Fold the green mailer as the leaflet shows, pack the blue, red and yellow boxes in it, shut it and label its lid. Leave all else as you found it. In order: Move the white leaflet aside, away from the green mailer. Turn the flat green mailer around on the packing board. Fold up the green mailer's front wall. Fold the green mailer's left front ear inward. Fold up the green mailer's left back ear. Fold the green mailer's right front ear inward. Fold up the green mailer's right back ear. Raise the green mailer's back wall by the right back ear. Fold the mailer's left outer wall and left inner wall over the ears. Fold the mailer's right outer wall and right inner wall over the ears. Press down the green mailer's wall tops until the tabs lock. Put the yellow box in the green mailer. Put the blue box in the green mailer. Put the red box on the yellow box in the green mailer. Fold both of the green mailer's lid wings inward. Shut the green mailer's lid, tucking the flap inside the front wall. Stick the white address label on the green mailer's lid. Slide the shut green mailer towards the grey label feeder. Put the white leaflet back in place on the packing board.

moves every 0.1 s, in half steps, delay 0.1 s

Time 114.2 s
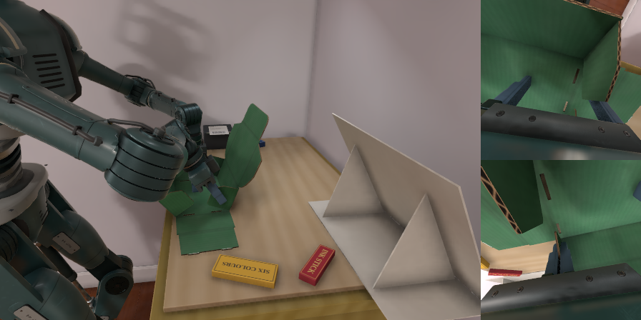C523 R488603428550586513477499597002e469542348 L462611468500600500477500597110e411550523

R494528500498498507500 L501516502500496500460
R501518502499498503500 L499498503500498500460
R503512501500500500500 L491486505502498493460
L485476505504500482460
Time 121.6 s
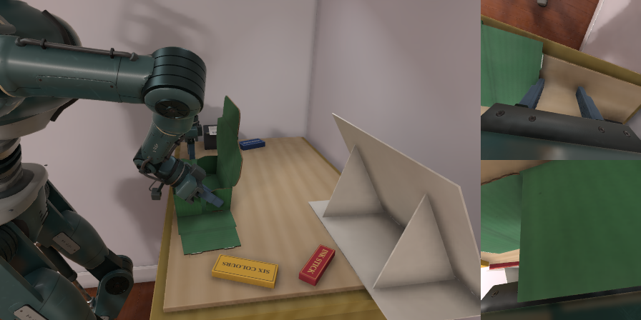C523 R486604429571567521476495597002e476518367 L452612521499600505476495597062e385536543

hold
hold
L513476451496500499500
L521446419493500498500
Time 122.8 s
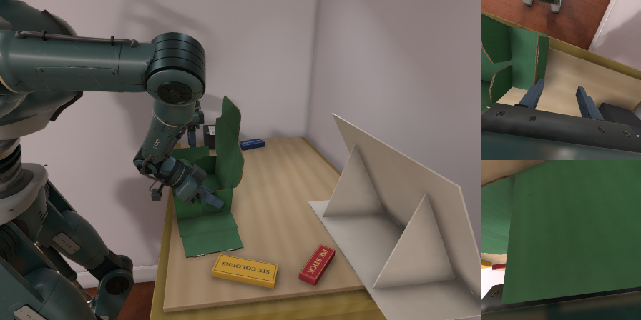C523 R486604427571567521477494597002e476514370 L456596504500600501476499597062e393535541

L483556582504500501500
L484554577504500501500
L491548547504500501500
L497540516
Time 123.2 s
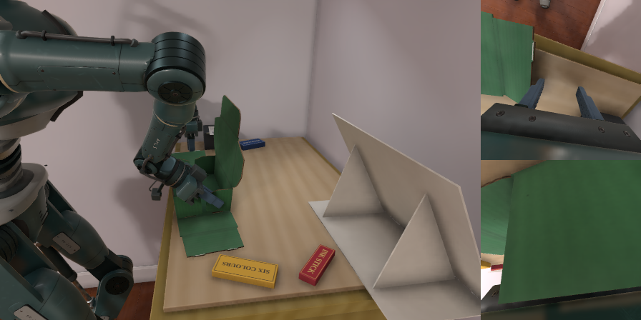C523 R486604428570568522476493597002e476513370 L452608521499600504476496597062e385535544

L503524491
L506510481
L507504483
hold
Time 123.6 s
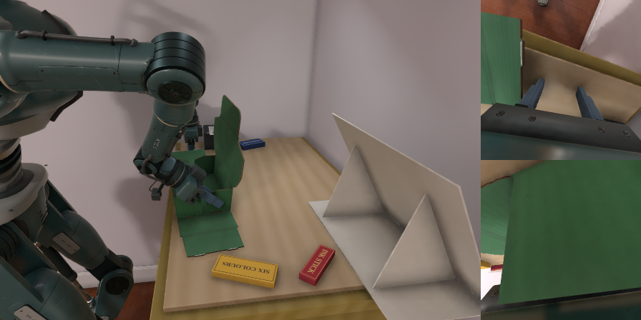C523 R486604428570568522476493597002e476513370 L452612519499600505476495597062e385537543

hold
hold
R499520504497500492500 L494494489500496500500
R499520504493500492500 L487484481500492500500e496488506
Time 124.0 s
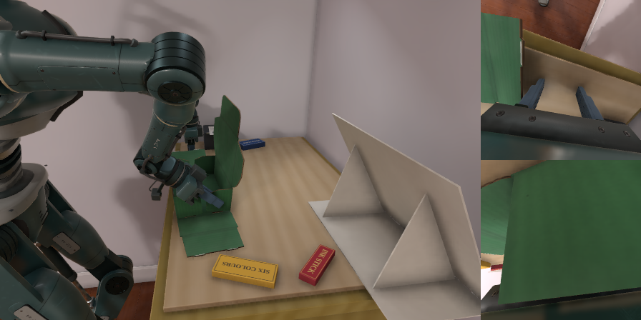C523 R486604428571567522476494597002e476513370 L452611519499600505476495597062e386537543

R499520504496500493500 L487472481501494502500
L492462477498498501500
L500444475495500497500
L506430475489500493500
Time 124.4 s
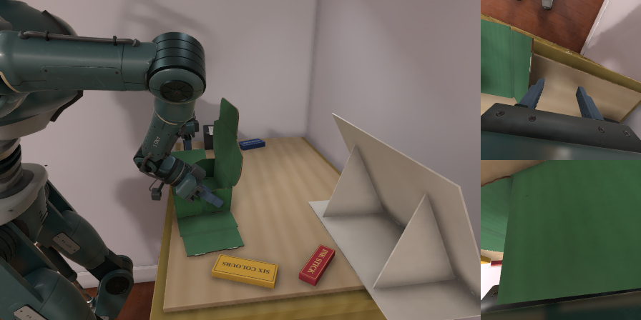C523 R486604428572567518476499597002e476513373 L450604514499600504472496596062e385535544

L513428464484498484500
L518432452481498475500
L525444441480498471500
L528460434481498468500
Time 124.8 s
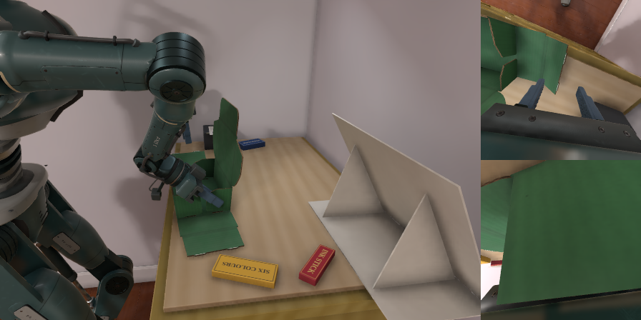C523 R486604428572567518476499597002e476514373 L453588505514599492472511595062e381530546

L532474430481496468500
L533488428480494471500
L535510429480492471500
L535530435481492468500
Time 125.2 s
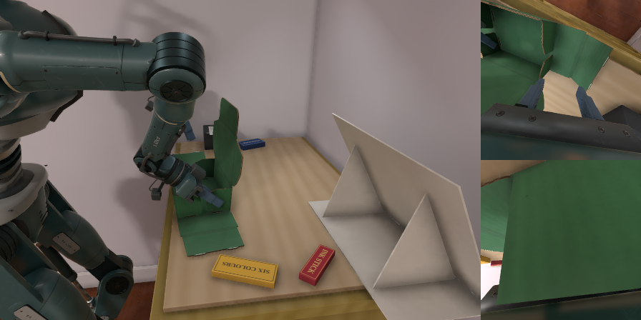C523 R486604428572567518476499597002e476514373 L460584487540589478473534590062e379533545

L530540450481490468500e489530491
L527540461482490472500
L526534464490490476500
L527524459497490480500
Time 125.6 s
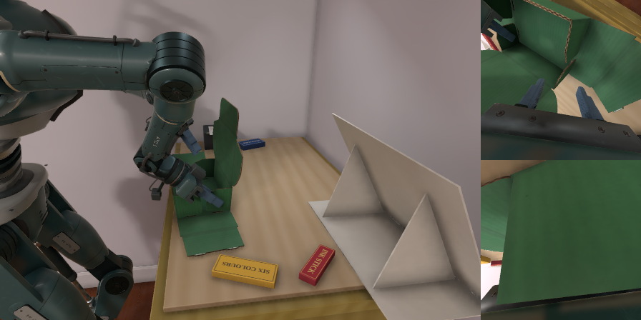C523 R486604428572567518476499597002e476513373 L465591478557577472476549584062e378539544

L522510459507494489500
L516500465513498500500
L508498480509498503500
hold
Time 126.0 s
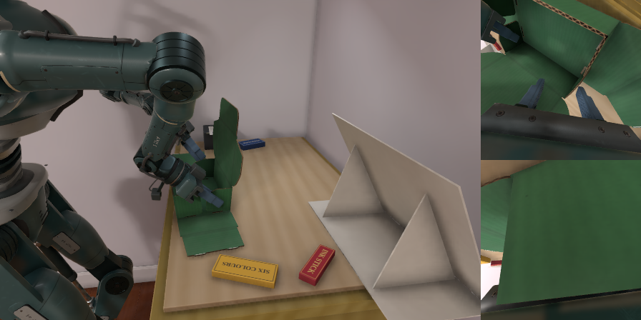C523 R486604428572567518476499597002e476513373 L469592470563574477475547585062e383548538

L502502499
hold
L498500507501502504500
L484494539506504513500
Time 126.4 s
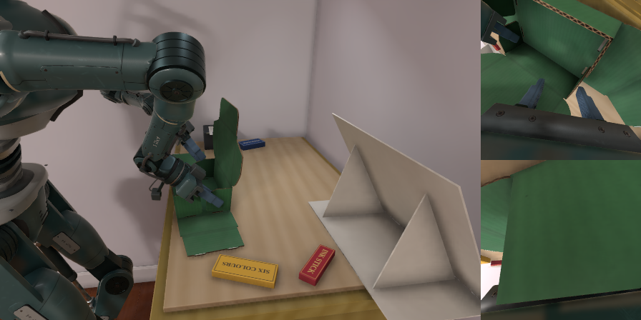C523 R486604428572567518476499597002e476513373 L469592470563575478475546585062e384549537

L468490574512508523500
L461490591512510530500
L461492591511508532500
L463504586509508533500
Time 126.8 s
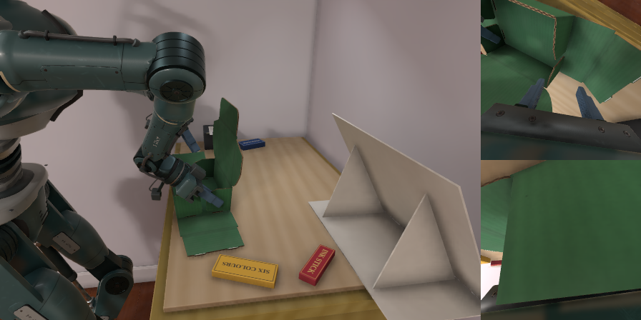C523 R486604428572567518476499597002e476513373 L462590486547586482473534590062e380539543

L465514585507508534500
L465520584507506534500
L465522584505506534500
L466522581505506534500
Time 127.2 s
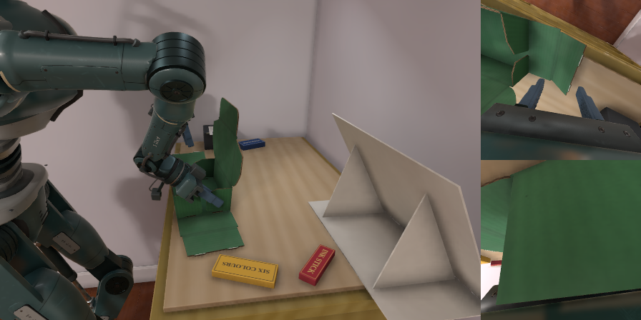C523 R486604428572567518476499597002e476513373 L454593504523596485471521593062e375531547

L470526573506506532500
L481552544505504521500
L498570507501502508500e516520492
L509544476489500499500e511516494
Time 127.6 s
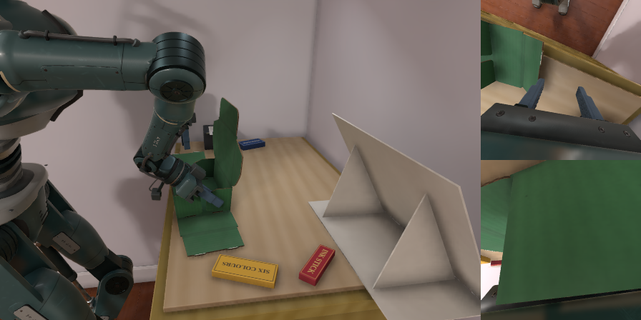C523 R486604428572567518476499597002e476513373 L448602517504599488471513595062e376531547

L514500460481500494500e502504499
L514470455480500490500
L515454457483498487500
L518446454490496482500
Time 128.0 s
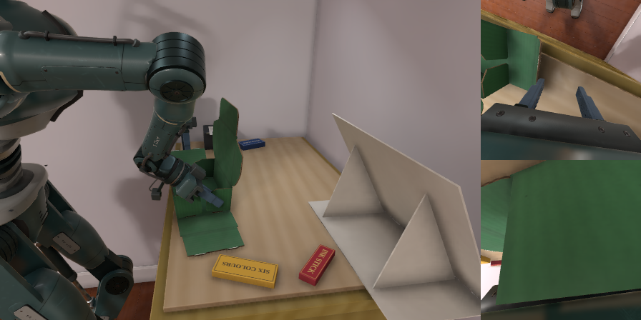C523 R486604428572567518476499597002e476514373 L450600508509596475472526592062e377532546

L522446446495494479500
L528452440498492475500
L531464435497490473500
L533480434497490472500
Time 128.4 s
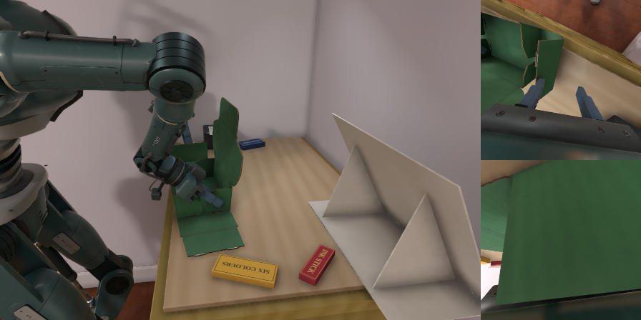C523 R486604428571567519476499597002e476514373 L455589496527592473473534590062e375530547

L532494439496490470500
L521500463496494482500
L509502489498498494500
hold
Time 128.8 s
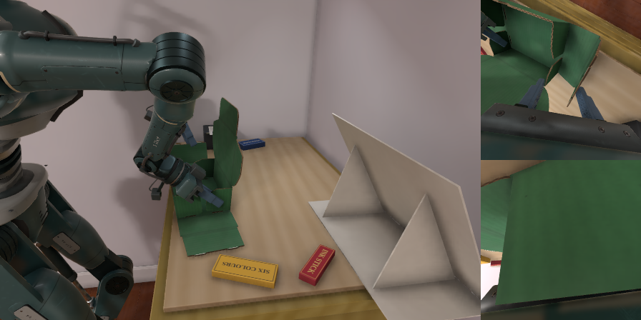C523 R486604428572567518476499597002e476514373 L460587486544586473474541588062e377534546

L502502499
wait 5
L501504502
hold
hold
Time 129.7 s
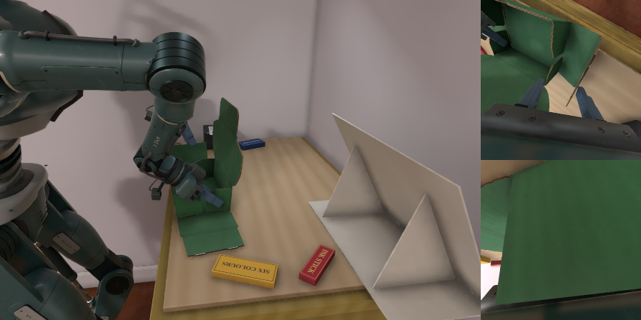C523 R486604428572567518476499597002e476514373 L460588486544586473474541588062e376534546

L502502499
hold
L503504497499500504540
L503510491499504509540
L504516488500506513540
L506516485501506515532
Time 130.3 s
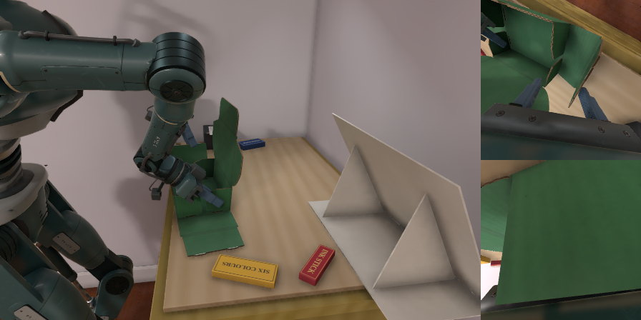C523 R486604428572567518476499597002e476514373 L460588485541587473474540588078e378535545

L506518485499506515500
L504520486499506515500
L502526487496504514500
L500538487494506513500
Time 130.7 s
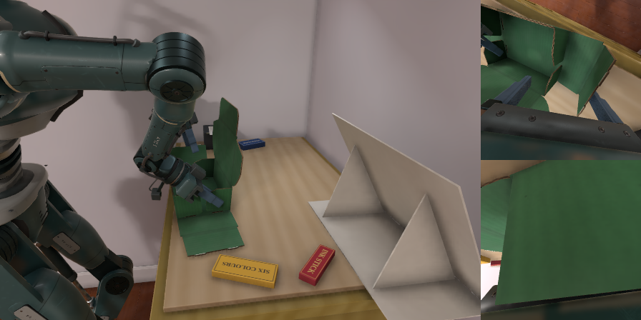C523 R486604428572567518476499597002e476514373 L461592482530591471473537589110e385538543

L498550488490506514500
L496554489487506513500
L500544487487504506500e506512492
L505522484489500499500
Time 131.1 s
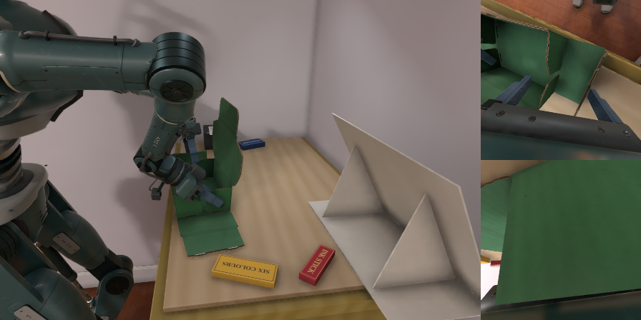C523 R486604428572567518476499597002e476514373 L460601480519592465474539588110e388542540

L512498479492494488500
L515480482490490478500
L521464482492488471500
L523460482496486470500
